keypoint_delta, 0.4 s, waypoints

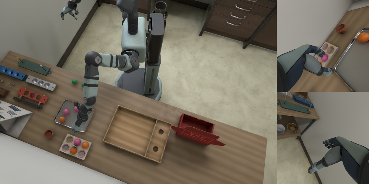R -506 1156 1114, 0 100 0, -100 0 -2, 81, tips 13 -10 103, 18 89 104, 3 90 105, -11 90 102. L -365 1249 296, -10 99 5, 55 1 83, 52, tips 13 -7 105, 20 -71 105, 5 -71 105, -9 -34 55. Base. Camera 1354, 2 92 40, 100 -2 0

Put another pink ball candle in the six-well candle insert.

R500500501500500500500500500 L473525643444490524473492500t499500500i500500500m500500500r500500500 B500500500
